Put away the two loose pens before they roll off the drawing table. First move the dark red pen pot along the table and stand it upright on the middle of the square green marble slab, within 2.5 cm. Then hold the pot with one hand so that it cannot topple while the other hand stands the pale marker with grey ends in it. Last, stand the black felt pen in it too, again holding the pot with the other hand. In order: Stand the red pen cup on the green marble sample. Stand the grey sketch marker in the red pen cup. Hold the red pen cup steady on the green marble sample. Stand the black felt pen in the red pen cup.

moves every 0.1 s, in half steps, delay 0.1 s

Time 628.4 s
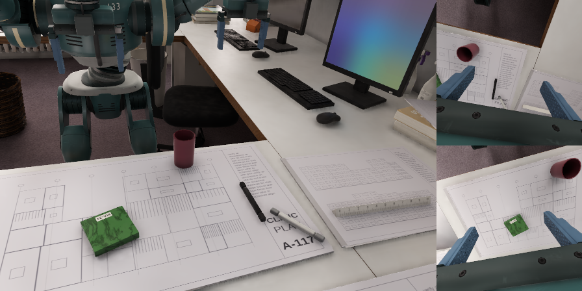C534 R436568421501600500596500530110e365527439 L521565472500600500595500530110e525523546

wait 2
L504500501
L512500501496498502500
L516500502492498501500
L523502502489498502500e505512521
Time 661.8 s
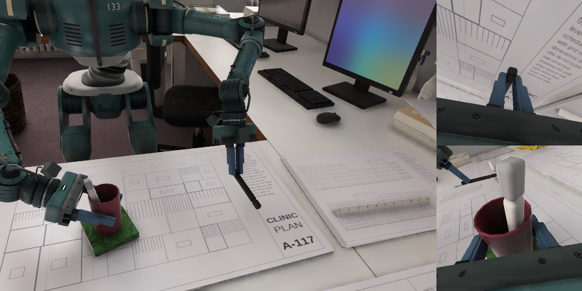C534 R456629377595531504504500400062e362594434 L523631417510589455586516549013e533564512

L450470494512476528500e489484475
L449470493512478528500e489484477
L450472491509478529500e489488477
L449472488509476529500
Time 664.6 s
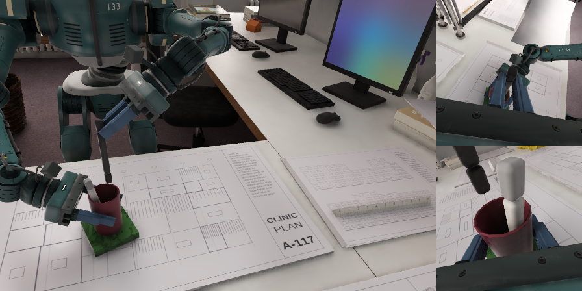C534 R456629377595531504504500400062e362593434 L451582379431557456447500585013e504560476

hold
L500500500500500500500
hold
L500502503
L500512503
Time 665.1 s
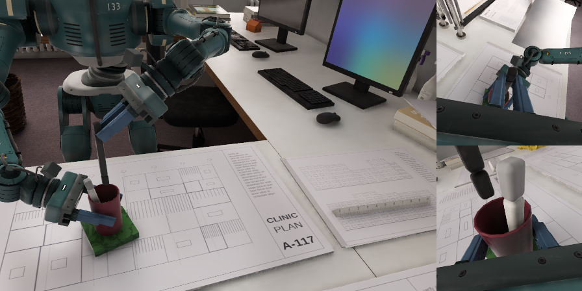C534 R456629377595531504504500400062e362593434 L451583379431557456446500584013e503560476

L499528502
L499548502
L500564503
L500570503e505528503
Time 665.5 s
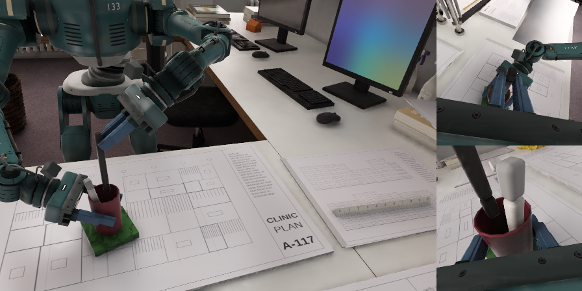C534 R456629377595531504504500400062e362593434 L451590379431557456446500584013e504563476

L499570502
L499562502
L500554503
L502540501
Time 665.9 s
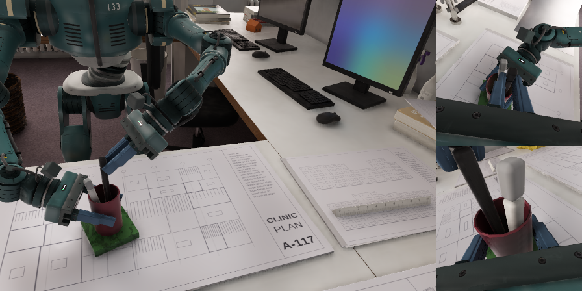C534 R456629377595531504504500400062e362594434 L451605379431557456446500584013e505570477

L500528500
L500514500
hold
hold
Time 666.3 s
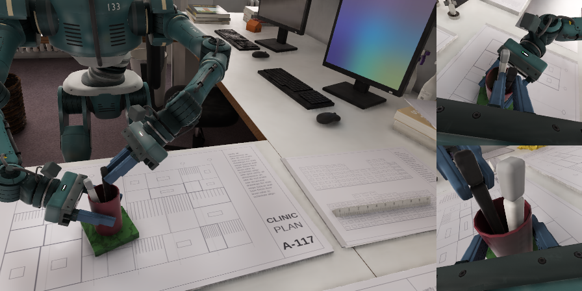C534 R456629377595531504504500400062e362594434 L451610380431557456446500584013e504574477

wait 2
L500504500
L500508500
L499508502
L500508500
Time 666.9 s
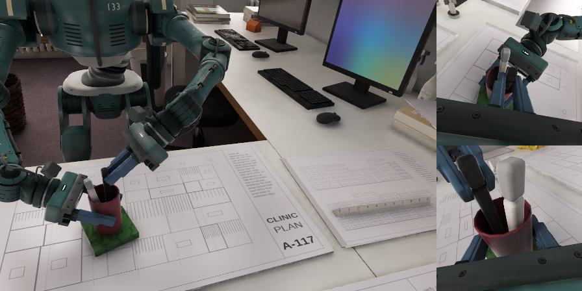C534 R456629377595531504504500400062e362594434 L451611380431557456446500584013e504574477

L500508500
L500500500
hold
hold
hold
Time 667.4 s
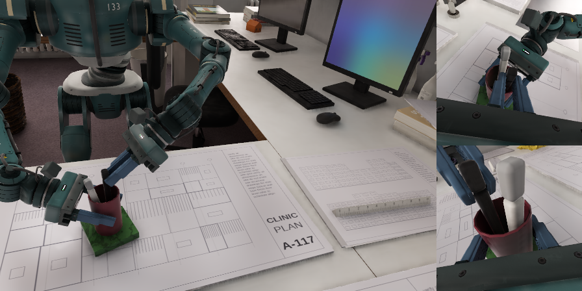C534 R456629377595531504504500400062e362594434 L451612380431557456446500584013e504575477

hold
hold
L500500500500500500519
hold
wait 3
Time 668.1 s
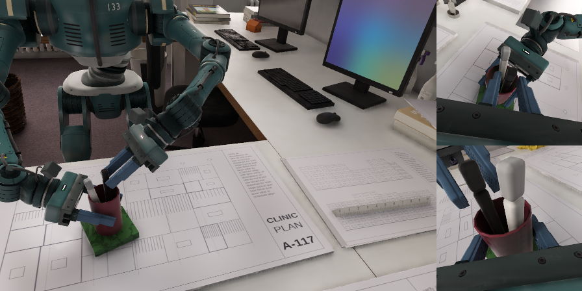C534 R456629377595531504504500400062e362594434 L451612380431557456446500584031e504575477

hold
R500500500500500500538 L510486507
R497498500 L524470515
R481490499 L538454522
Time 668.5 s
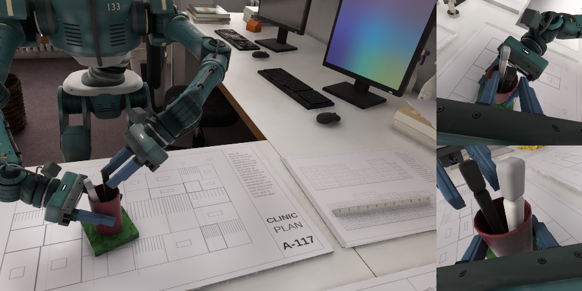C534 R456629377595531504504500400062e362594434 L453610381431557456446500584032e507573479

R460476498 L546446528500500500528
R439460496 L548438529
R428450498 L545438527
R428440498 L538442522
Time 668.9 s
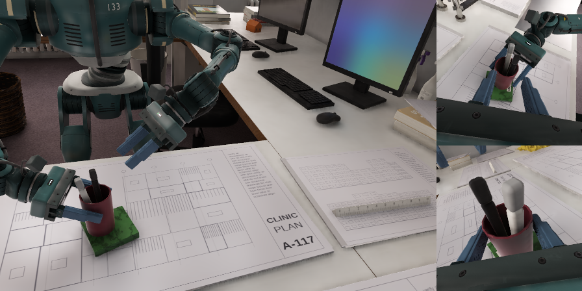C534 R448624376595531504504500400075e351592433 L461599386431557456446500584047e513569484

R438432497 L530450519
R452434498 L522462514
R464442499 L516474509e505480506
R474454499 L508486503
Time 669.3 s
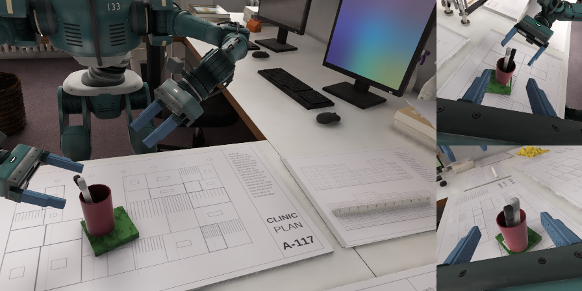C534 R433609376595531504504500400100e334584432 L468588391431557456446500584060e518563488

R481468499
R491482499 L500502500
hold
hold
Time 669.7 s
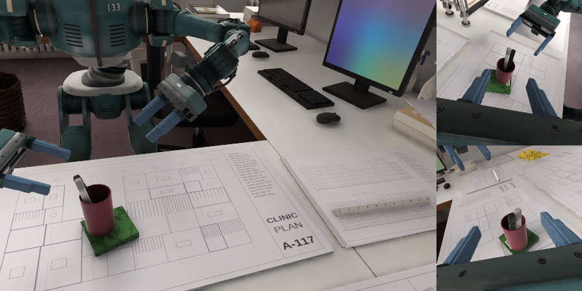C534 R430603376595531504504500400100e331582432 L469586391431557456446500584060e518563489

hold
hold
hold
hold
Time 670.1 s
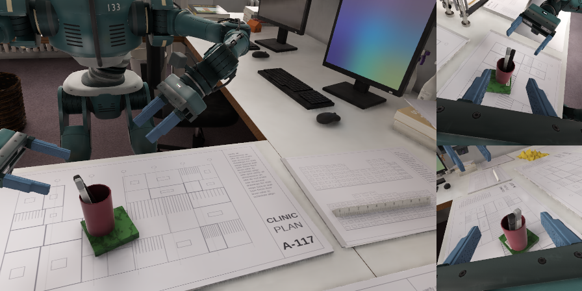C534 R430603376595531504504500400100e331582432 L469587391431557456446500584060e518563489

hold
hold
hold
hold
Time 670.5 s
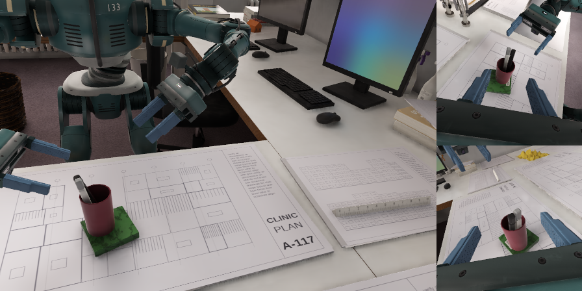C534 R430603376595531504504500400100e331582432 L469587391431557456446500584060e518563489

done
